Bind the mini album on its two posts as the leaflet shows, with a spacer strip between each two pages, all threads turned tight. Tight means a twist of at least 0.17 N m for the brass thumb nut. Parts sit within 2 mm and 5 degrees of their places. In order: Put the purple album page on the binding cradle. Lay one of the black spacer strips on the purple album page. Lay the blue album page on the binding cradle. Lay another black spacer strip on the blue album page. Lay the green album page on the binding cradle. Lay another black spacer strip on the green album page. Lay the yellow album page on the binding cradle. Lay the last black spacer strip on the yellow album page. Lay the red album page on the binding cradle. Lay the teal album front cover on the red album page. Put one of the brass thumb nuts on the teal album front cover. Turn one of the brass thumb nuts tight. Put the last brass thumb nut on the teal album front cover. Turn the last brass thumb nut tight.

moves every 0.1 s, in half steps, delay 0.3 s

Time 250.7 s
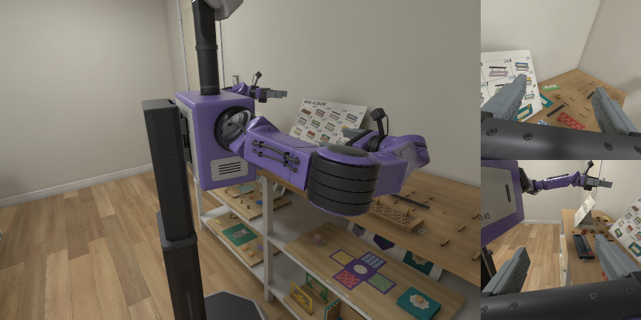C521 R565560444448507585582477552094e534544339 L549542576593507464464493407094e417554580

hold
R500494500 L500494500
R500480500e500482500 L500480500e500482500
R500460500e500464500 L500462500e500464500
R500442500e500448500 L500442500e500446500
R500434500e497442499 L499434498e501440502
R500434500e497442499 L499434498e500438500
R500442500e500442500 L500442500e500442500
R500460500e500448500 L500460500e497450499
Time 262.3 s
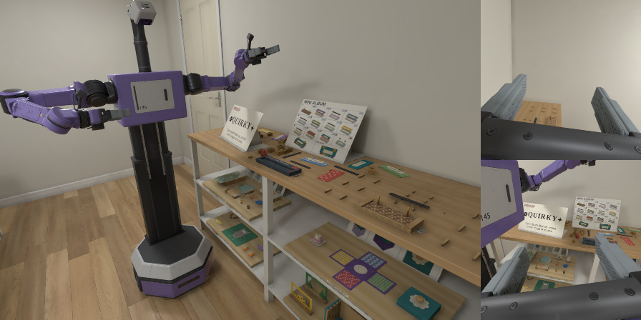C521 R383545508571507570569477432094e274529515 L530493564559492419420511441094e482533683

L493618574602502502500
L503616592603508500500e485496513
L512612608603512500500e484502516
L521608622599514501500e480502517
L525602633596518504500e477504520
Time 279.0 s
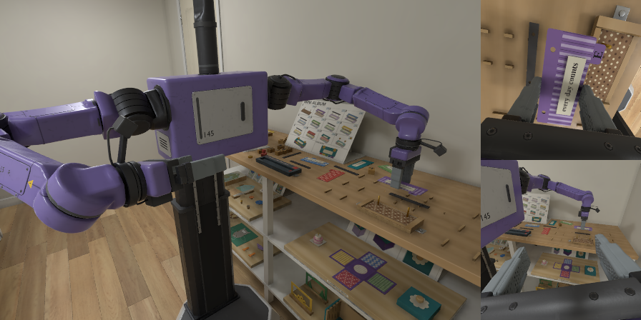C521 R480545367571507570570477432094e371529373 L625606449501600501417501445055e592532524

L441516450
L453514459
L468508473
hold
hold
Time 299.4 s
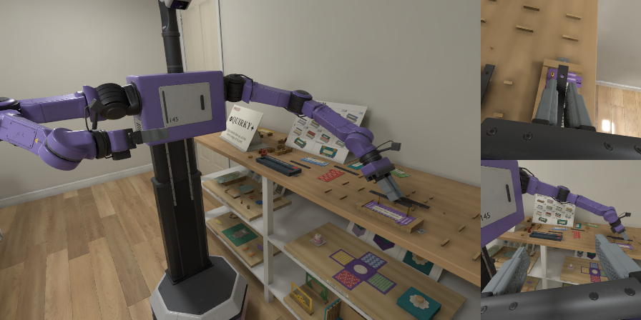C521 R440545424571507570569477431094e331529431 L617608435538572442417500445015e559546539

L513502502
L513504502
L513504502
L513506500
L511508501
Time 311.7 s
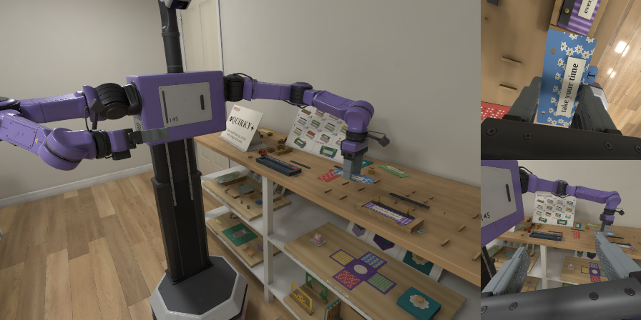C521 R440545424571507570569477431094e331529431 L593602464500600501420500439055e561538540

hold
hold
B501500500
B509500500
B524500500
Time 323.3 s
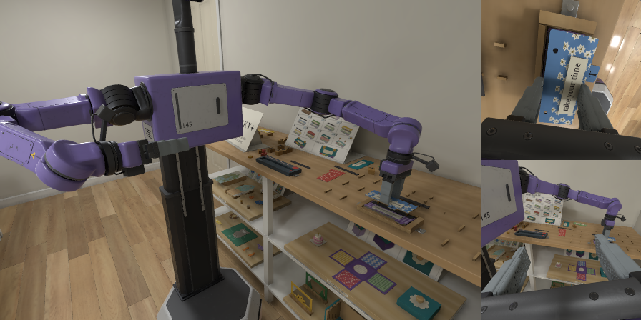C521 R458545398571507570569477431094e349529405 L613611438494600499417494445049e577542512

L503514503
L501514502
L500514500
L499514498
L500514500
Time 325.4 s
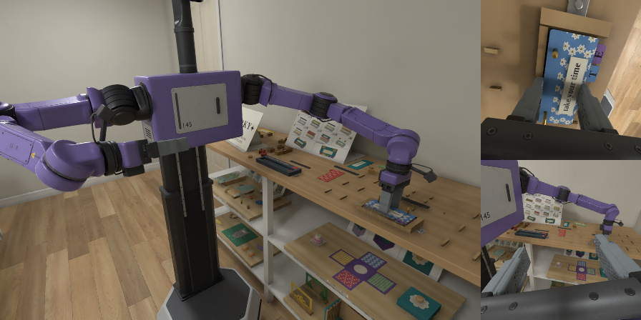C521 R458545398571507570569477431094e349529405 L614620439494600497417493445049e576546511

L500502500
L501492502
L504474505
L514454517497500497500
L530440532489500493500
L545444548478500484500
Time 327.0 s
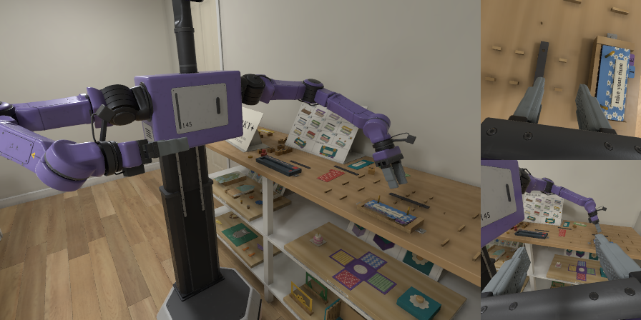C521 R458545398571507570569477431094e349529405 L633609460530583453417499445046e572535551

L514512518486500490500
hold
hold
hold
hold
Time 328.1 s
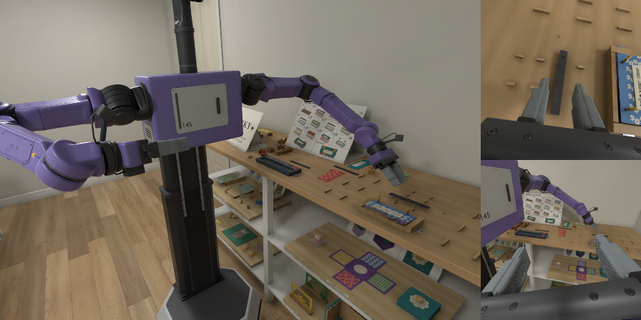C521 R458545398571507570569477431094e349529405 L638612464539571441417500445026e571534555

L522542470e508544461
L513536481
L508528491
L504518494
hold
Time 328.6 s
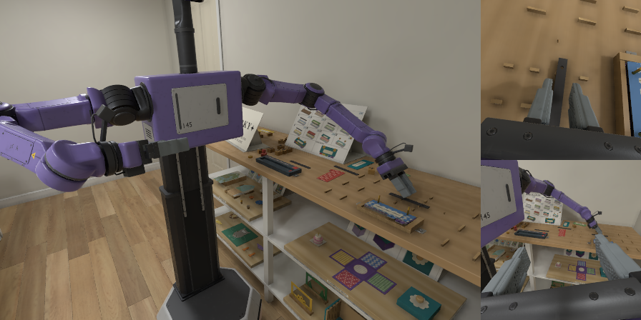C521 R458545398571507570569477431094e349529405 L643620457539571441417500445026e573542546

hold
L500502500
hold
L498500501500500500474
hold
hold
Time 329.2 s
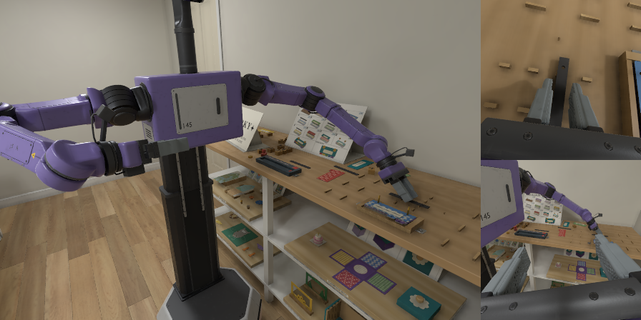C521 R458545398571507570569477431094e349529405 L643622456539571441417500445026e574544545

hold
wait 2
L500484500
L497466499
L487444494
L470430487
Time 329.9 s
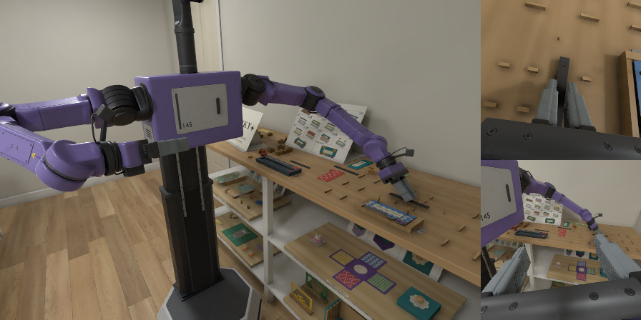C521 R458545398571507570569477431094e349529405 L643622456539571441417500445015e574543545

L443430474
L414440461
L391460451
L381478444
L381492446
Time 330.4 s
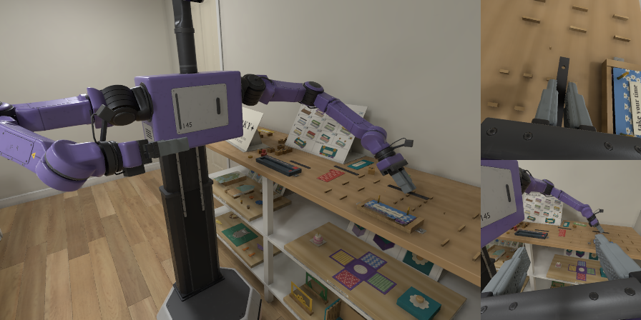C521 R458545398571507570569477431094e349529405 L637611454539571441417500445015e573538550

L388498448
L400500453
L411500460
L426500465
L438500472
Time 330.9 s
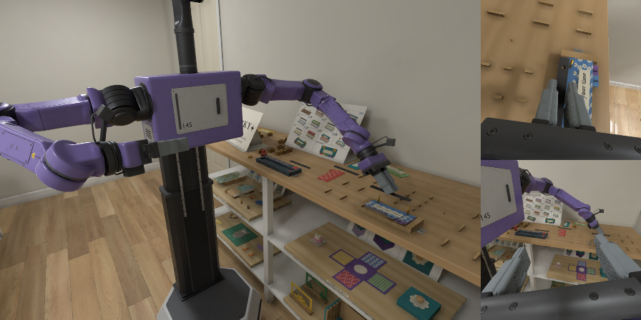C521 R458545398571507570569477431094e349529405 L615608444539571441417500445015e573537550

L458500480
hold
hold
hold
hold
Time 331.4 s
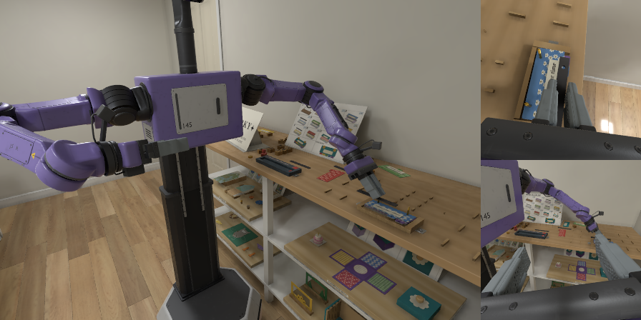C521 R458545398571507570569477431094e349529405 L604608439539571441417500445015e573538548

L518498498
L539496498
L561494499
L571494500
L570498500e503510489
L561504499
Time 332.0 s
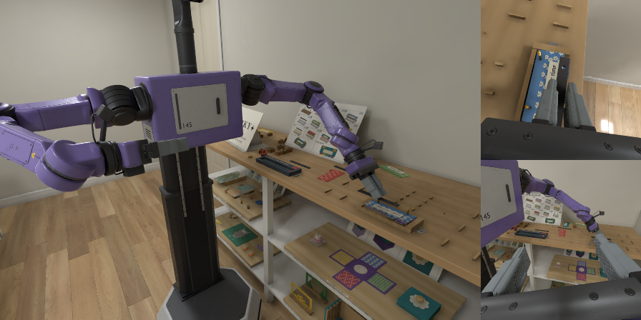C521 R458545398571507570569477431094e349529405 L608608438539571441417500445015e573538548

L542514501
L525518500
L513516500
hold
hold
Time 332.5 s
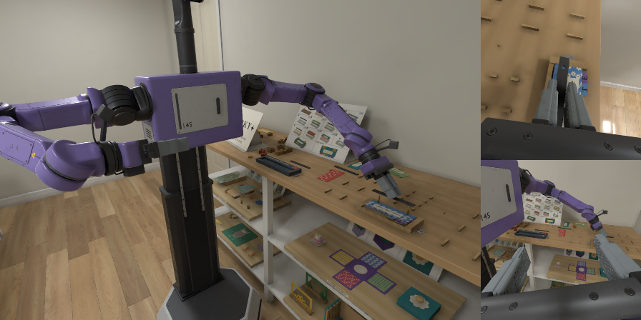C521 R458545398571507570569477431094e349529405 L618609438539571441417500445015e574540546

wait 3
L500502500
L500504500
L500508500
L500512500
L500514500
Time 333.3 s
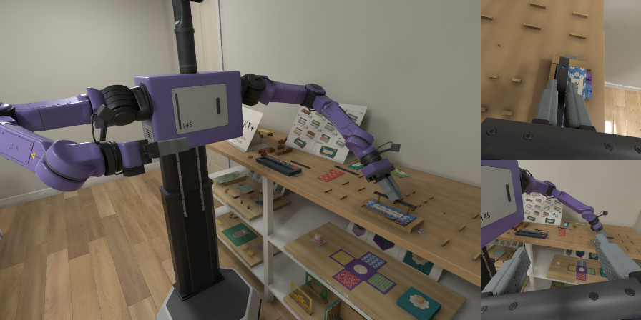C521 R458545398571507570569477431094e349529405 L619611438539571441417500445015e574541545

L500516500
L500516500
L500516500
L500516500
L500516500
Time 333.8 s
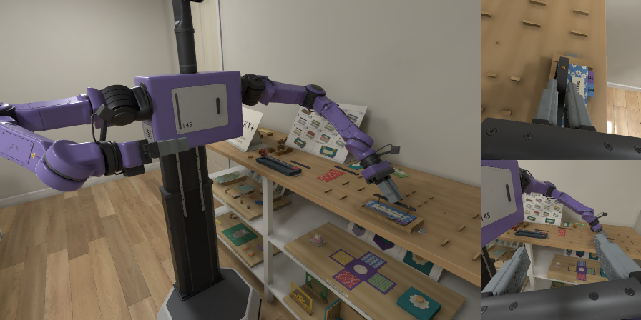C521 R458545398571507570569477431094e349529405 L619613438539571441417500445015e574542544

L501516502
L501516502
L501516502
L500514500
L498510501
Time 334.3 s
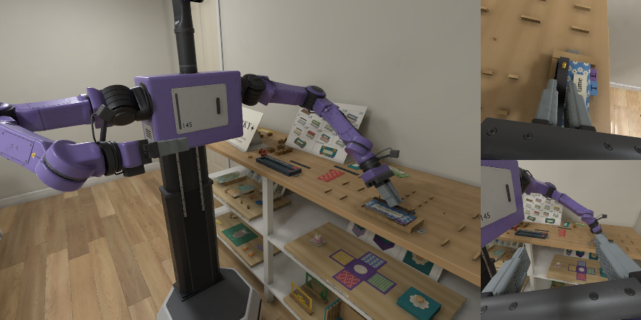C521 R458545398571507570569477431094e349529405 L619616438539571441417500445015e574543544

hold
hold
hold
L500500500
hold
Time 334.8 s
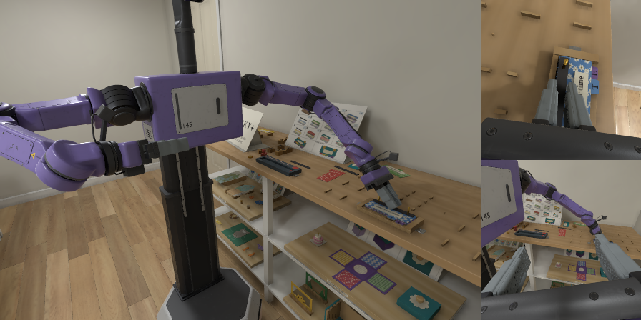C521 R458545398571507570569477431094e349529405 L619618438539571441417500445015e574544543

hold
L500500500500500500510
L500500500500500500506
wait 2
L499498498
L500482500
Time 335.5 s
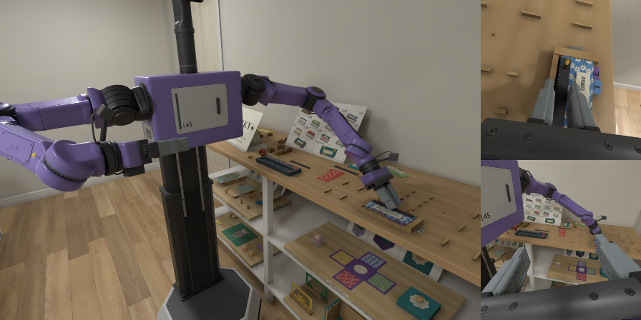C521 R458545398571507570569477431094e349529405 L619618438539571441417500445021e574544543

L500460500
L501430510
L499410521500500500540
L500406551500490500540
L497418581500478500540
L498442608501464502533
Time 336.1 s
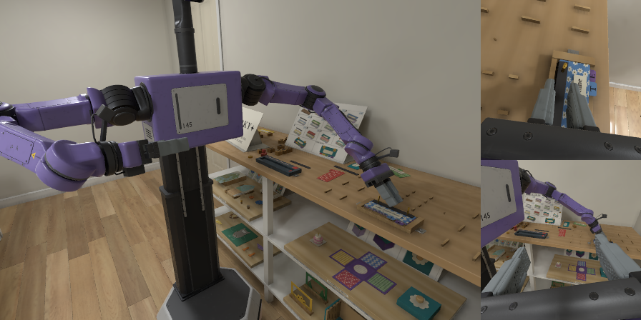C521 R458545398571507570569477431094e349529405 L619612439539571441417500445023e574540546

L497464625501454502500
L497484633501446502500
L499494637500442500500e460446559
L499498637502438499500e462448552
L497500640502434499500e465452541
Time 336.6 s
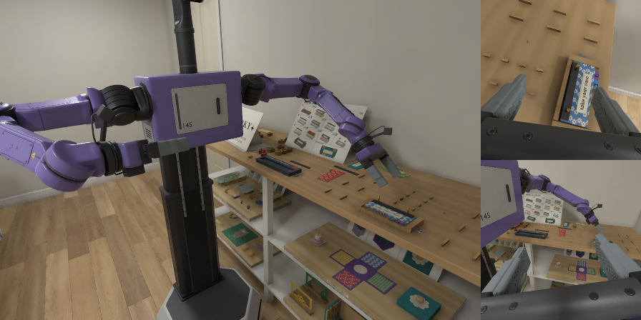C521 R458545398571507570569477431094e349529405 L619599455548571449428500431094e568529559

L497502640502432499500
L497502640500432500500
L495500640500432500500
L495500640501434502500
L494500637501436502500e468466525
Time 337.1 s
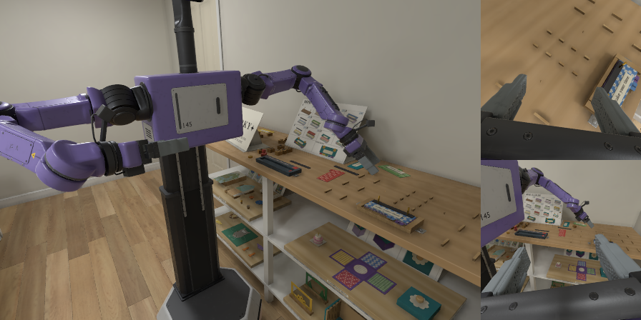C521 R458545398571507570569477431094e349529405 L618599481564571472461500408094e561520568

L495500632501440502500e469464521
L494502622502448499500
L495500613502454499500
L497500600502462499500
L497500587500470500500
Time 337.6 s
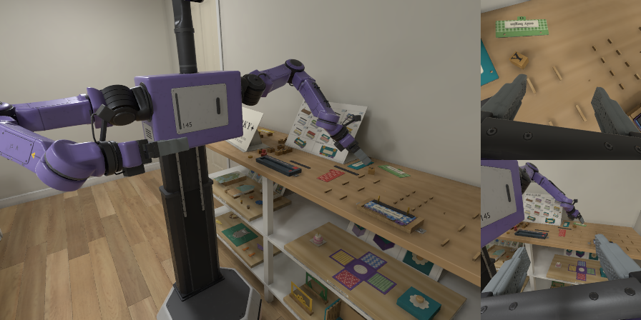C521 R458545398571507570569477431094e349529405 L618599506570572500500499400094e555513573

L497500562501480502500
L497500537501488502500
L499500517
hold
hold
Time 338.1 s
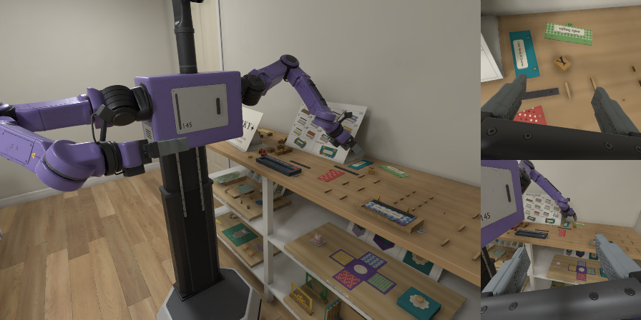C521 R458545398571507570569477431094e349529405 L617599523568572515522500402094e550510576

hold
hold
B504500500
B513500500
B524500500
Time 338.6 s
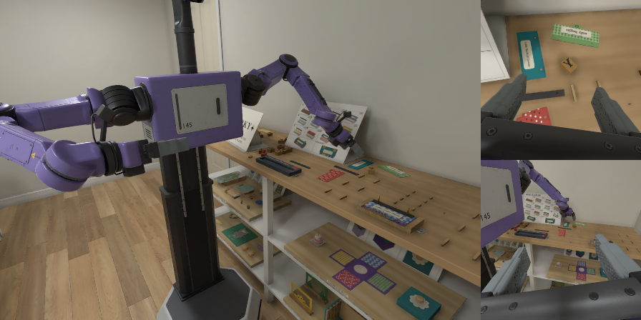C521 R458545398571507570569477431094e349529405 L617599524567572516524500403094e550510576

B535500500
B546500500
B555500500
B561500500
B566500500
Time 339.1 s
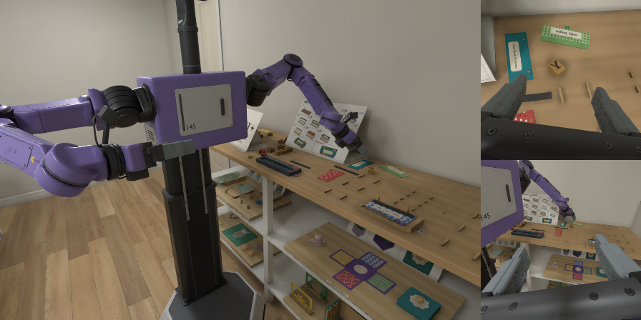C521 R465545388571507570569477431094e356529394 L624599514567572516523500403094e557510565

B570500500
B572500500
B572500500
B570500500
B566500500
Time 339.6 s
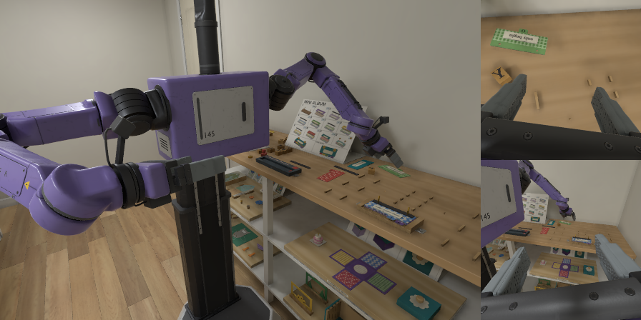C521 R484545359571507570569477431094e375529366 L643599486567572516524500403094e576510537

B560500500
B552500500
B543500500
B533500500
B523500500
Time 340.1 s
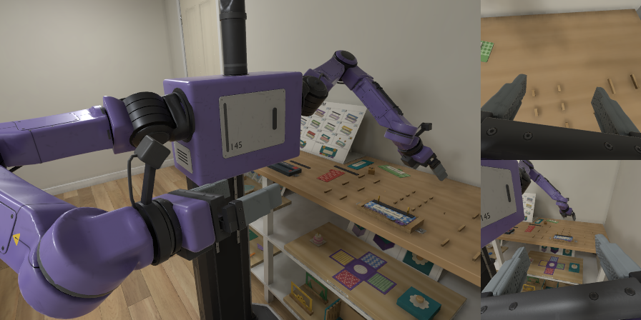C521 R502545332571507570569477431094e393529340 L661599458567572517524500403094e594510511

B511500500
hold
hold
hold
hold
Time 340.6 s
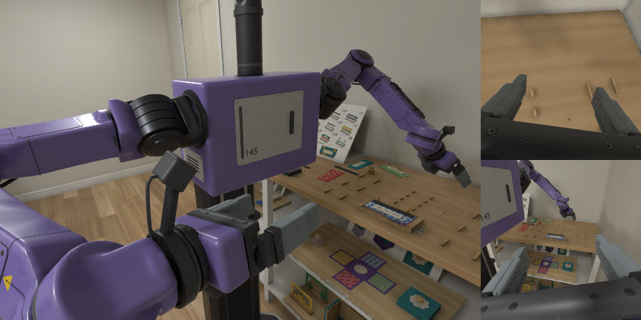C521 R508545323571507570569477431094e399529331 L667599450567572517524501403094e600510502

hold
hold
hold
hold
L501502521500492500500
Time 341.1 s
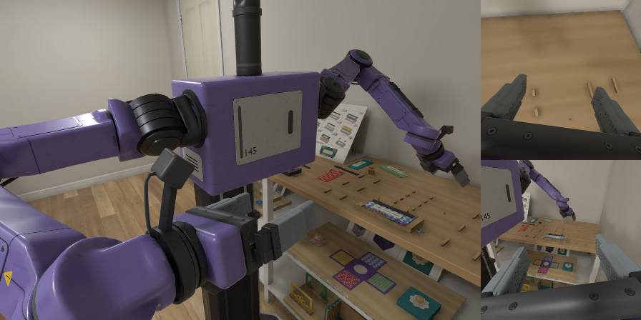C521 R508545324571507570569477431094e399529331 L667599450567572516524500403094e600510502

L503506541500482500500
L505508568500466500500
L506510589500454500500
L505512606500440500500
L506514616500432500500e505502496
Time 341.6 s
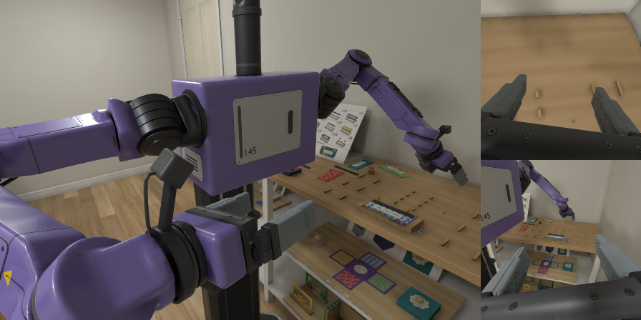C521 R508545324571507570569477431094e399529331 L667600455566572521530500405094e599510503

L505514618500426500500
L504514616501424502500
L503512613501422502500
L503512611500420500500
L502512609500420500500
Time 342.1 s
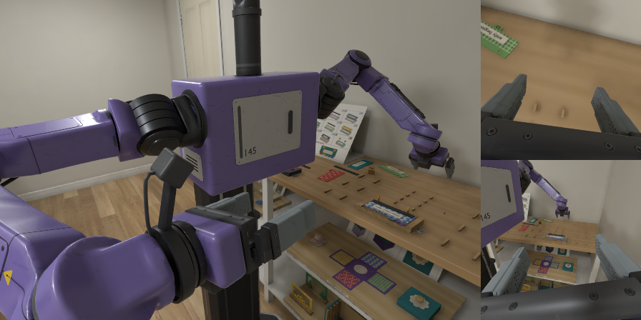C521 R508545324571507570569477431094e399529331 L668602476551573546567500426094e600511503

L502514609500420500500e523518486
L501512607500422500500
L500514609500424500500
L501514605500428500500
L501516601500434500500
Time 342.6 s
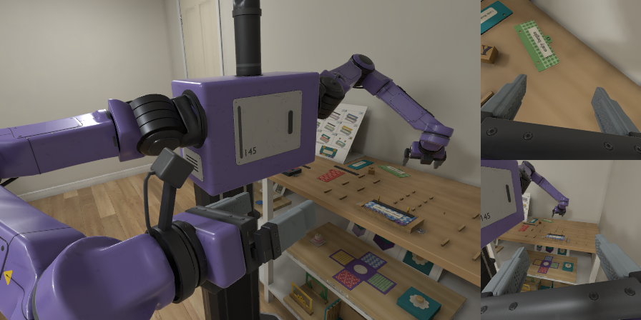C521 R508545324571507570569477431094e399529331 L669605497521573565595500469094e603514501

L502520590500442500500
L502524577500452500500
L502530558500462500500
L501534542499472498500
L499526523499482498500
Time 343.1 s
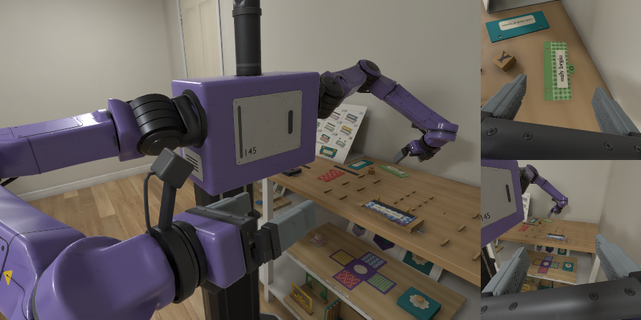C521 R508545324571507570569477431094e399529331 L669608515492573568599501511094e608520498

L500516513
L499506504500496500500
hold
hold
hold
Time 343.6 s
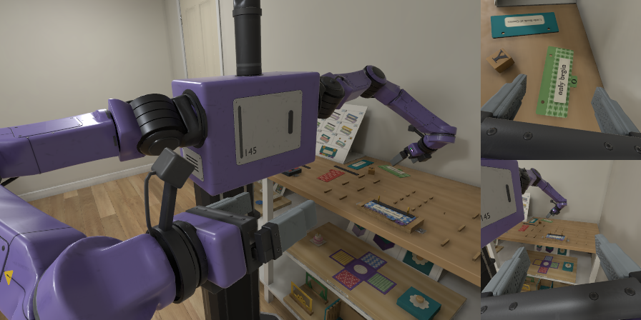C521 R508545324571507570569477431094e399529331 L669613521484573566597500524094e611524495

L497512516500500500485
L493524530
L490536545
L489542550
L490544545
L492542534
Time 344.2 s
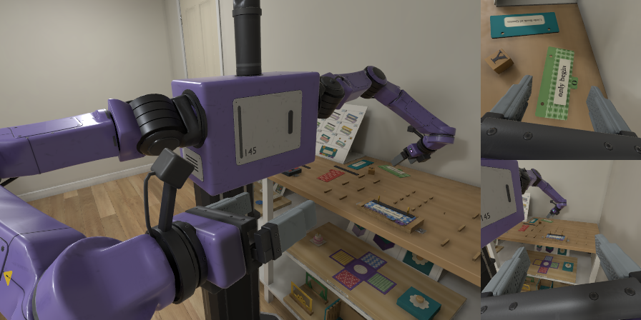C521 R508545324571507570569477431094e399529331 L669615523483573566597500524079e611525495

L495536523
L497528511
hold
L499508503502498499500
hold
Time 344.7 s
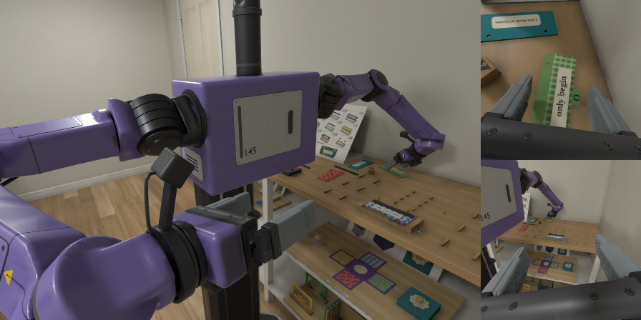C521 R508545324571507570569477431094e399529331 L667623530483573566597501524079e613528493

hold
L501502502500500500500
L501502502500500500460
L501502502500500500460
L500502500500500500460
